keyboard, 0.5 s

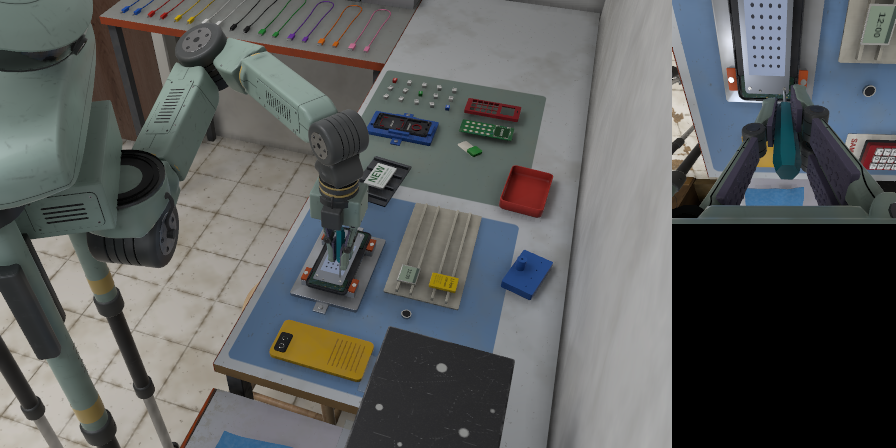R -1 818 793, 0 100 0, 95 0 -30, 12. Base. Camera 926, -1 69 73, 100 1 0

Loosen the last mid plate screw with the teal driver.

> d1 f1 e57 x12
